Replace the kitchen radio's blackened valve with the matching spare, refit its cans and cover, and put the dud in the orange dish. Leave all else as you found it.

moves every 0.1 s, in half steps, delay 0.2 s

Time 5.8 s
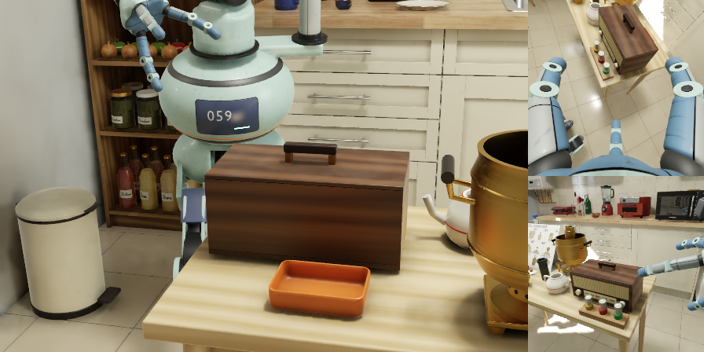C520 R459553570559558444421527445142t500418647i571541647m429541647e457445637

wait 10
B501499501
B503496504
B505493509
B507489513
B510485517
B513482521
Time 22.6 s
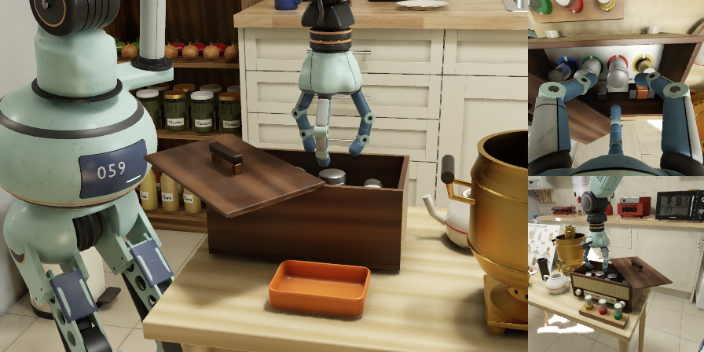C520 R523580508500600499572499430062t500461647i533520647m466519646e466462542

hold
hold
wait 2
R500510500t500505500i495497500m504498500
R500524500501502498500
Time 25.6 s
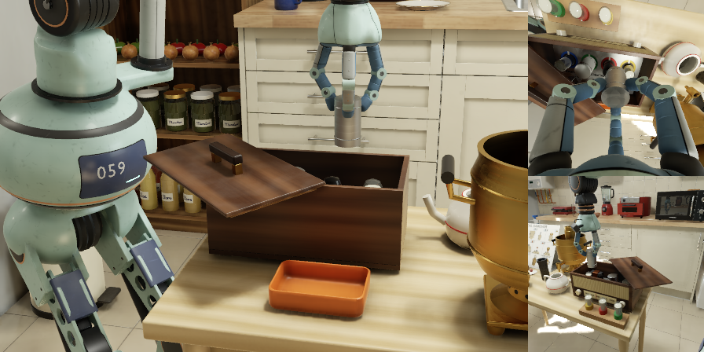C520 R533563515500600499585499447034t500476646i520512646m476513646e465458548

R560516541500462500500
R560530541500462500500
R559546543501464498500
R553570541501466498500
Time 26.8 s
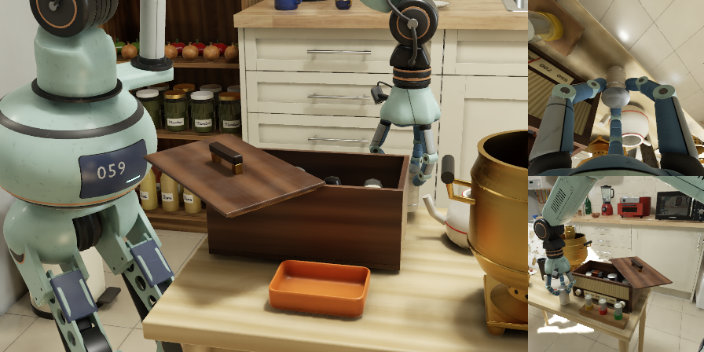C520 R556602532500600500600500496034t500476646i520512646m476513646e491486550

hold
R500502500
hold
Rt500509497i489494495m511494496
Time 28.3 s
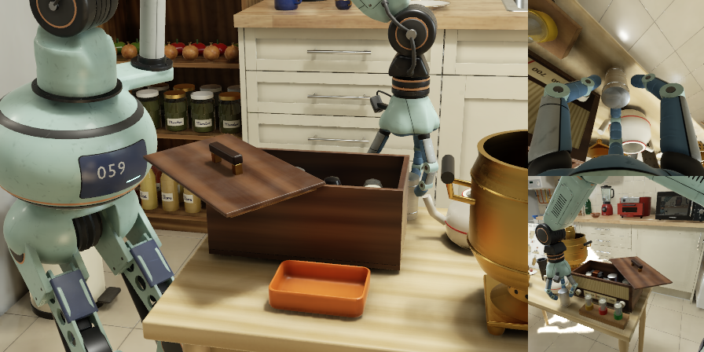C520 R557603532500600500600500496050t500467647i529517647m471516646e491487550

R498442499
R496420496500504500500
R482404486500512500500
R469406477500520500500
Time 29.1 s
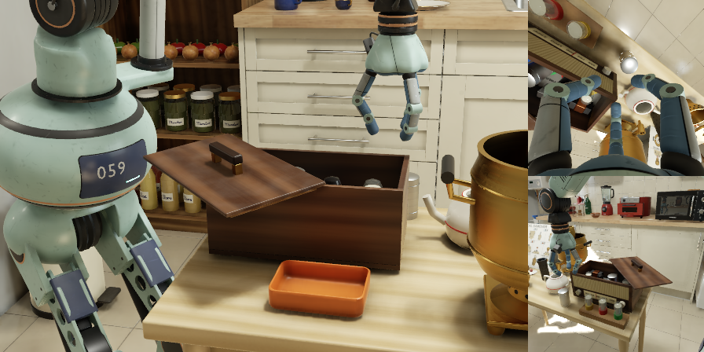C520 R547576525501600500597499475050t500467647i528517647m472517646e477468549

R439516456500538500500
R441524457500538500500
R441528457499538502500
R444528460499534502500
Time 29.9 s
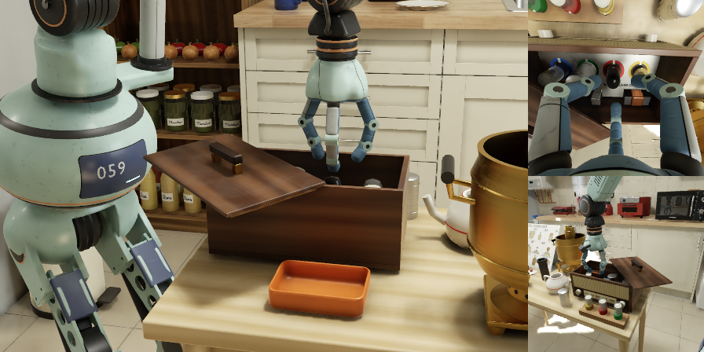C520 R524584508501600500572499431050t500467647i528517647m472517646e468464541

R500500500
hold
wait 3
R500512500t500505500i495497499m504498500
R500524500
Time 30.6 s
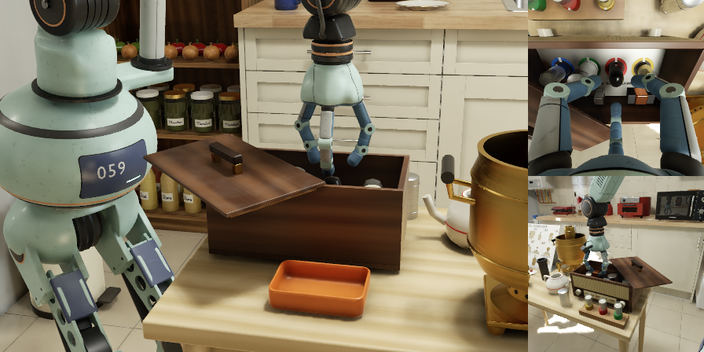C520 R523584508501600500572499430050t500467647i528517647m472517646e468464541

R500538500t500505500i495497500
R500544500t500505500i496498500m504498500
R500542500t500505500i496498500m503498500
R500532500t500505500i496497500m503498500
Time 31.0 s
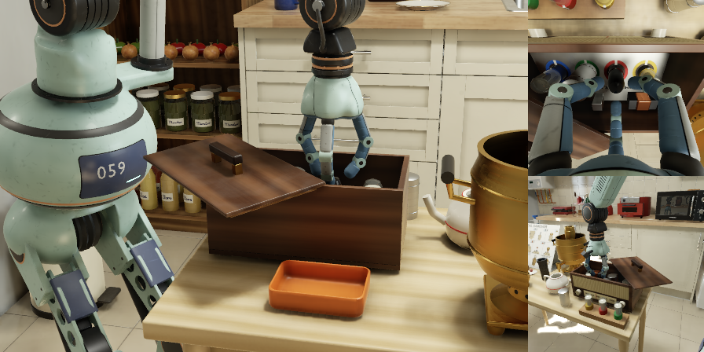C520 R523592508500600500572500431039t500473647i523514647m476514646e471468539

R500518500t500505500i496497500m503498500
R500506500t500505500i496497500m503498500
Rt500505500i496498500m503498500
Rt500499500i499500500m504498500
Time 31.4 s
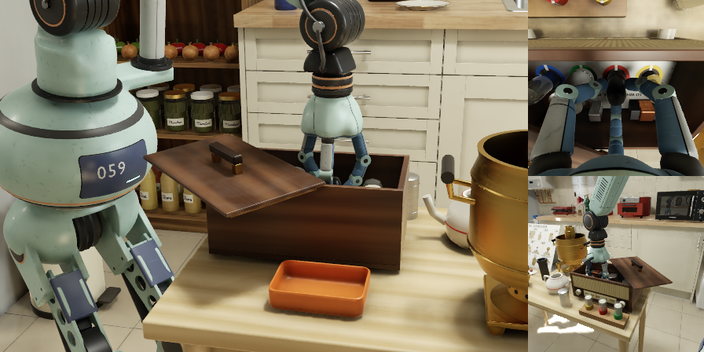C520 R523596508501600500572499431028t500480647i519511647m480512646e473470538

hold
Rt500501499i499499499m499500500
Rt500516494i482489491m515491492
Rt500526487i471483480m527484481
Rt500526486i469482478m529483480
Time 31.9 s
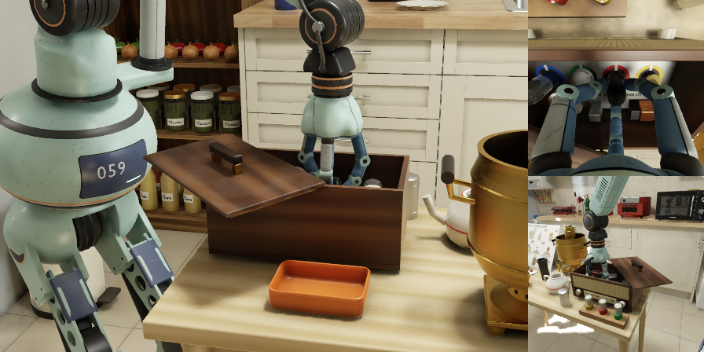C520 R523596508501600500572499431024t500480646i518510646m482510646e473470538

Rm529484480
R500498500
R500490500
R501480498
R501468498t500527483i467480474m532482476
R501458498t500530481i464479470m535480472
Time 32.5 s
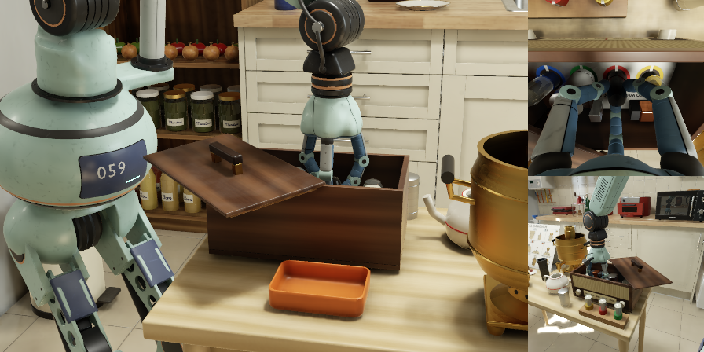C520 R523596508500600500572500430022t500482646i517510646m483510645e472470538

R498444499499502502500t500532478i461477465m538479468
R500428496502504501500t500527483i465479472m533481475
R497426485509512500500t500523487i470482479m528484481
R493434470516522499500
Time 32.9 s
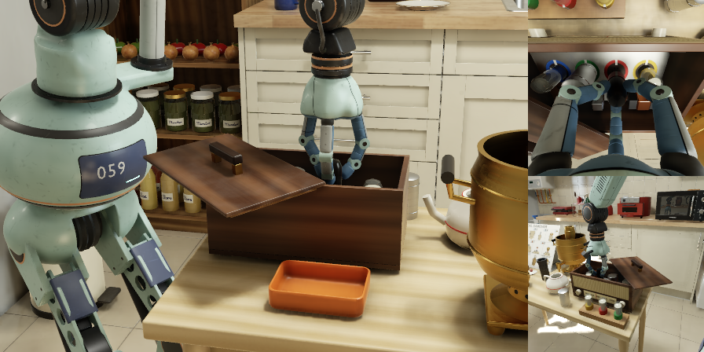C520 R523583508500600500571500429021t500483645i517510646m483510645e467464541

R491456460521528499500t500526484i467480474m532482476
R490474457523532498500t500529482i463478469m535480472
R490486459523532498500t500532479i461477465m538479468
R490488459521532499500t500530481i463478468m536480471
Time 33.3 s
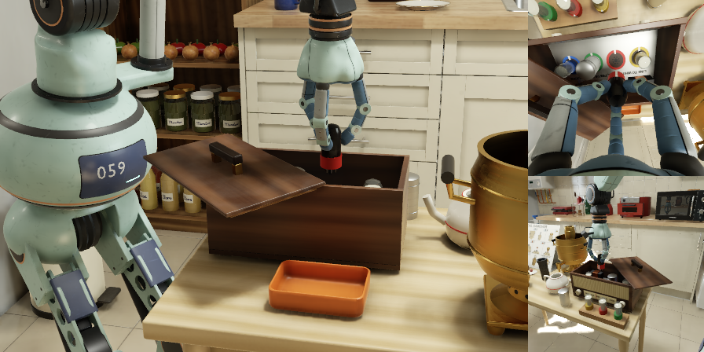C520 R522572500503599514556510418021t500483645i517510646m483510645e463463537

R490488457521532499500t500524486i468481476m530483479
R490490459521532497500t500522487i470482478m529484480
R490490459521532497500
R490488459521530497500t500523487
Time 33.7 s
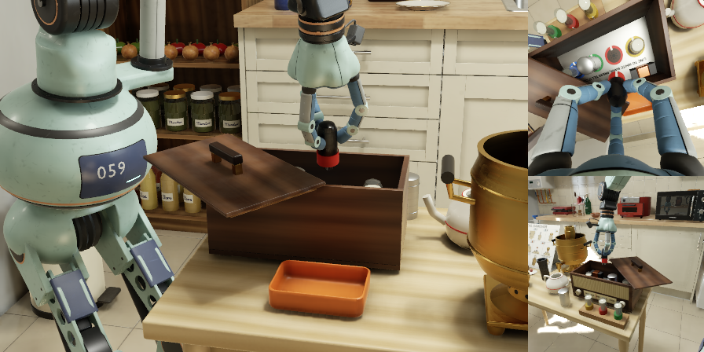C520 R520569493508596527538522410022t500483646i517510646m483510645e462468528

R489490461521530499500
R490490459521532499500
R490492459521532497500
R490494459521532497500
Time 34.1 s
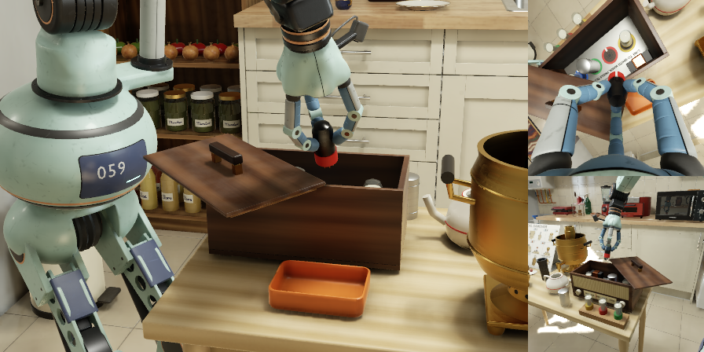C520 R518567484517590539516537408022t500483646i517510646m483510645e459473520

R489500461521532497500i469483478m529485481
R489504461521532497500
R490512459523532498500
R490520459521532497500
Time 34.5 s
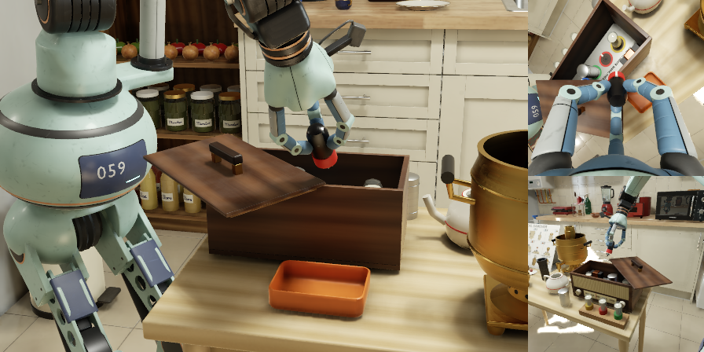C520 R516566476529583548495552414022t500483646i517511646m483511645e456480512

R489534461521532497500
R488548462521530497500
R490574466519528498500
R492592471516524499500
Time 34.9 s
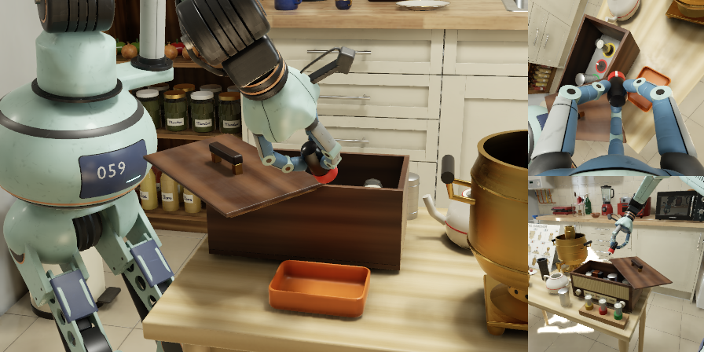C520 R513573466544572553475567430022t500483646i517511646m483511645e453491503

R494600481512516499500t500524486i467481475m531484478
R496592489505510498500t500527483i464480471m534482474
R497570496t500530481i461478467m537480470
R500540500t500531479i460477464m538479468
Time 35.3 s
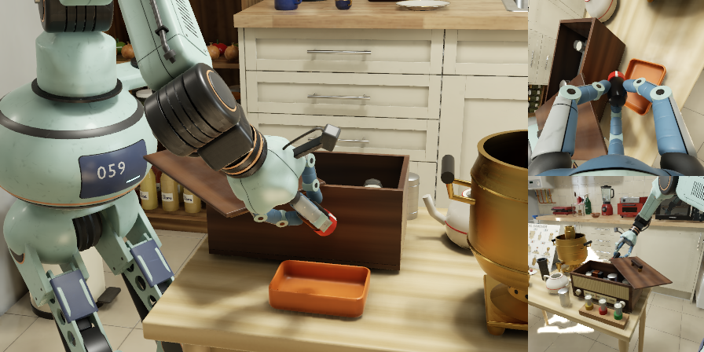C520 R512590461551567554468573440022t500483645i517511646m483511645e452507496

R500518500t500529481i462478467m536481471
Rt500524486i467482475m531484478
Rt500522488i469483478m529485481
hold
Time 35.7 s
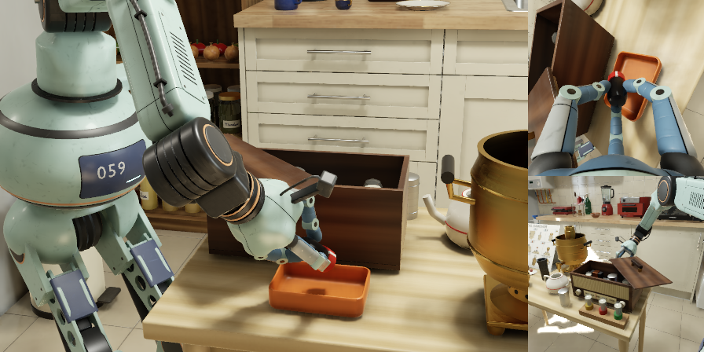C520 R512598461552567553467573440022t500483645i516511646m483511645e452511496

hold
R502508501
R504520502
R507530504
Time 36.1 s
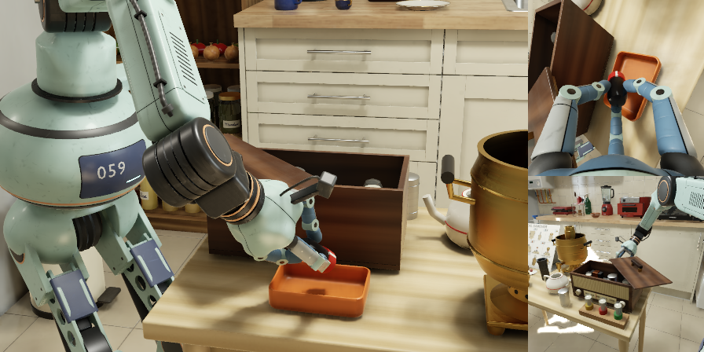C520 R513600461552567553467573440022t500483646i517511646m483511645e452511495

R507534504
R506530505
R504518504
R502508501
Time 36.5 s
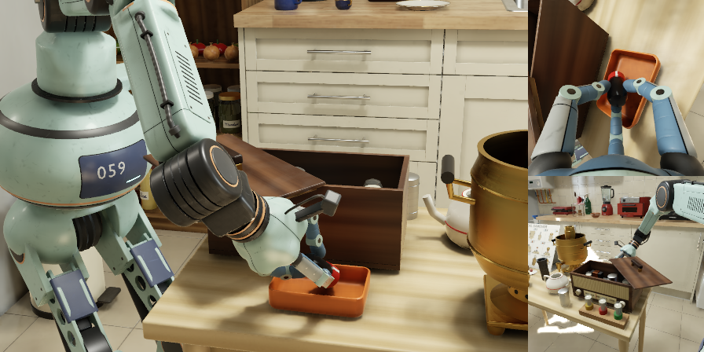C520 R514606462552567553467573440022t500483646i517511646m483511645e453516495

R500502500
Rm530486480
Rt500524486i467482475m531485479
Rt500520489i472485481m526487484
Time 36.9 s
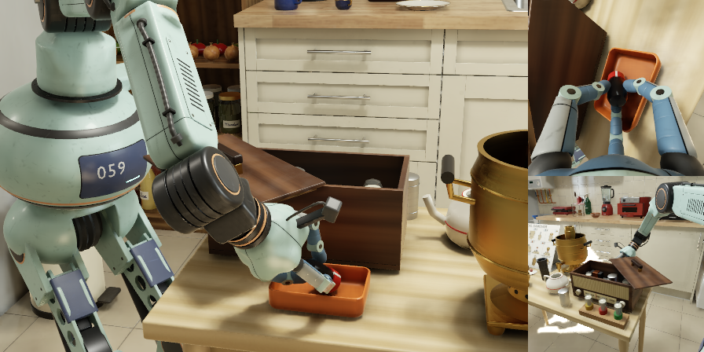C520 R514607462552567553467573440022t500483646i517511646m483511645e453517495

Rt500507497i490494495m510495496
Rt500499500i501500500m499500500
Rt500497500i502502500m497501500
Rt500495500i503503500m496502500
Rt500490500i507504500m493504500
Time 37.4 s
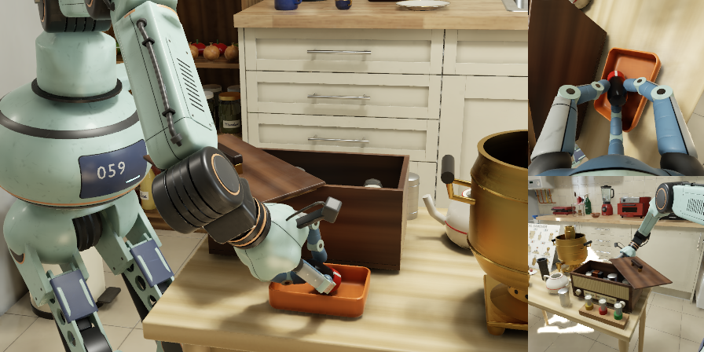C520 R514607462552567553467573440026t500481646i519512647m481511646e453517495

Rm493504500
Ri504501500m496502500
Rm498501501
Rt500500501
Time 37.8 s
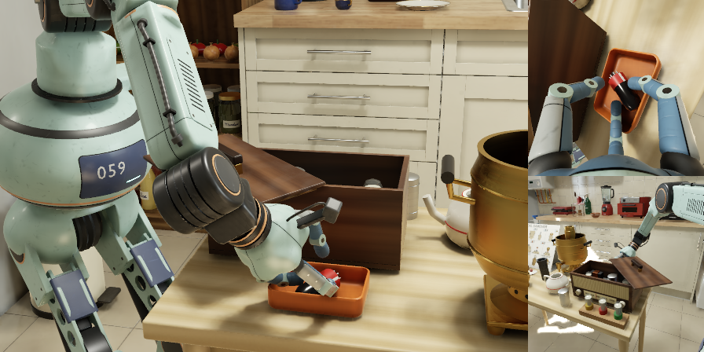C520 R514607462552567553467573440042t500471646i525515647m475514646e454517495

Rm499501501
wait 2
R497488496t500496500i504502500m495503500
R493472492
R488452487496498503500m497502500
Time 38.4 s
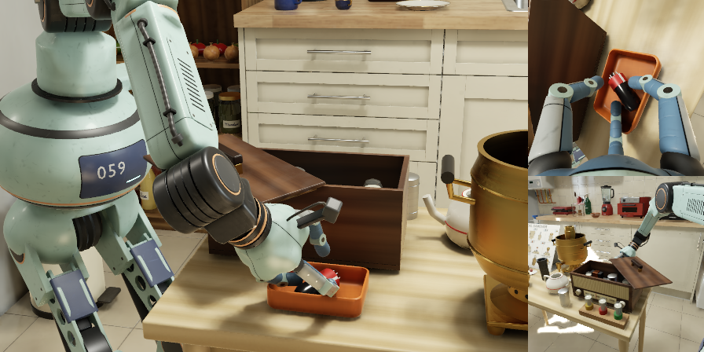C520 R514606462552567553467573440044t500470647i526515647m473515647e453516495

R487438487493496505500m500500499
R492442489485488508500m501499500
R500454496477482511500
R504464500473478513500
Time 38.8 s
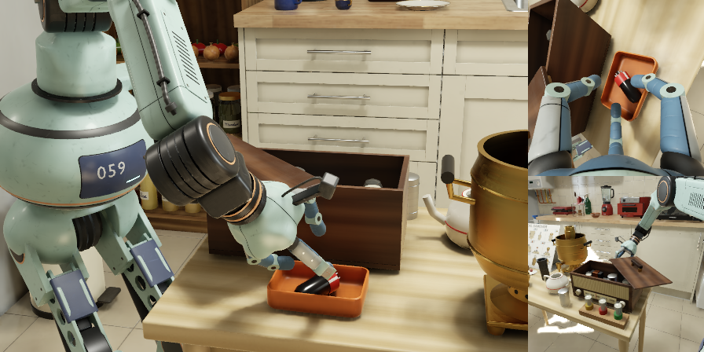C520 R512595459549570551467570436051t500467647i529517647m471517646e453507497

R505470503472478515500
R506470501472478515500
R505470503472478515500
R505472503472480515500
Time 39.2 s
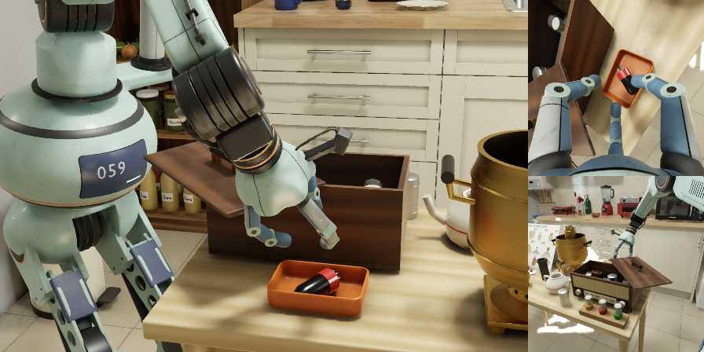C520 R512588459532586541473549417050t500467647i529517647m471516647e457496503

R507472504472480515500
R506472501472478515500
R505472503472478515500
R506472505472478515500
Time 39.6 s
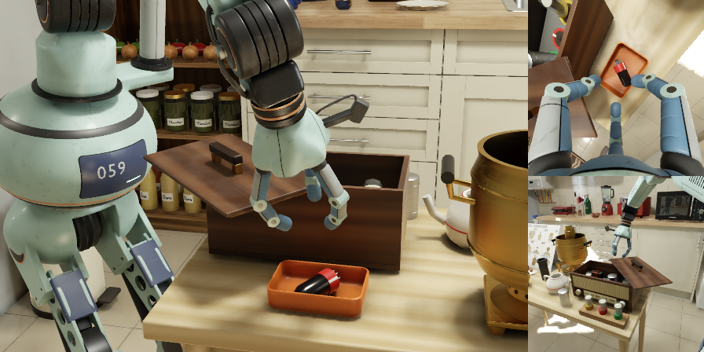C520 R513582459519594527482530407050t500467647i529517647m471516647e460487510

R506472505473478513500
R504476506474476511500
R504480511478472512500
R502486519485468508500
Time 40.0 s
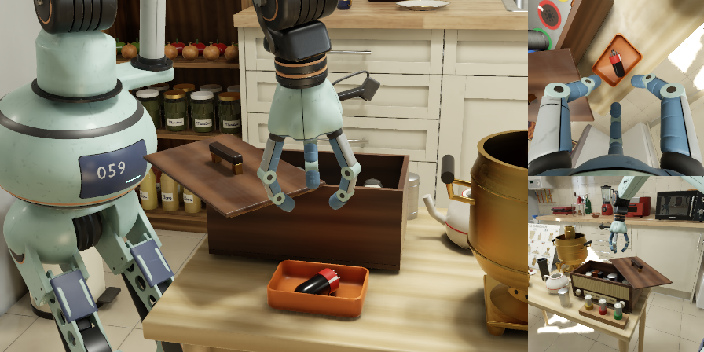C520 R513577460506599509496509401050t500467647i529517647m471516647e462478518

R502494523492466503500
R500496527497462501500
R498498526500462500500
R500500527502464501500
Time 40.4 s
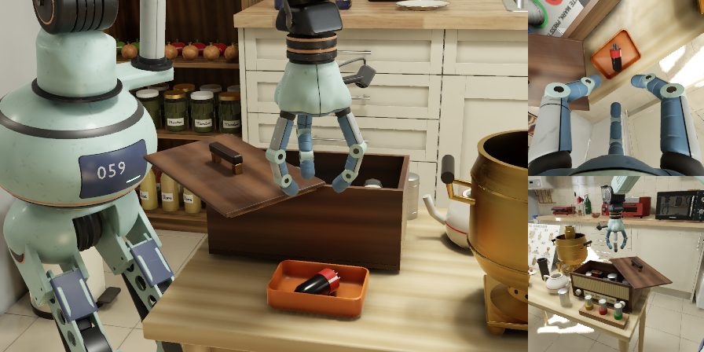C520 R514574464501600499521499402050t500467647i529517647m471516647e463473523

R499500529502462501500
R499500529500462500500
R499500529500462500500
R499500529500462500500
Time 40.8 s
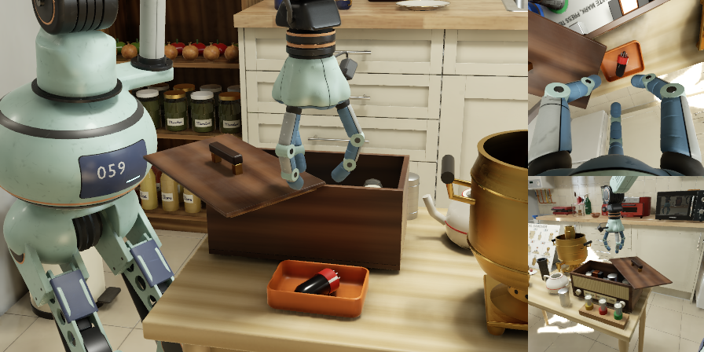C520 R513574470500600500548499412050t500467647i529517647m471516647e462470527

R500500527500464500500
R500500527500464500500
R500500527502464501500
R499500529502462501500
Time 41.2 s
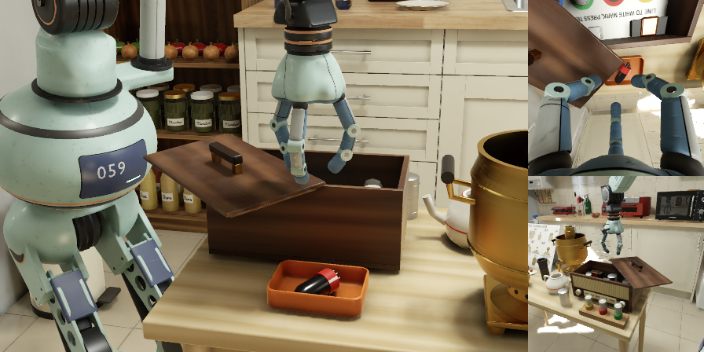C520 R513574476501600499571499429050t500467647i529517647m471516647e461466530

R499500529500462500500
R500500527500464500500
R500500527500464500500
R500500527500462500500
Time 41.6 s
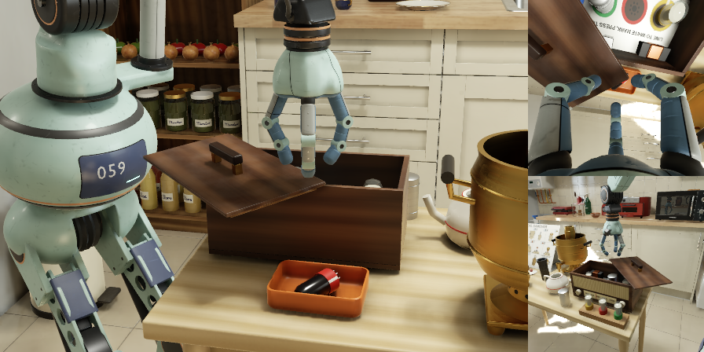C520 R513574482501600499588499452050t500467647i529517647m471516647e461464533

R499498529500462500500
R499500529502462501500
R500500527502462501500
R500500527500464500500
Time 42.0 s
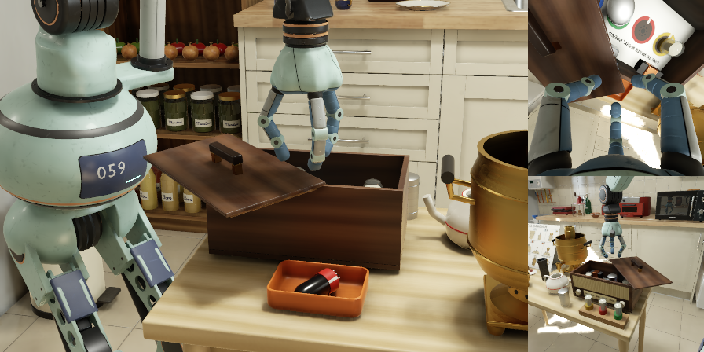C520 R513574488501600499598499479050t500467647i529517647m471516647e460461536

R500500527500464500500
R497500528500462500500
R498498526500462500500
R499500529500464500500
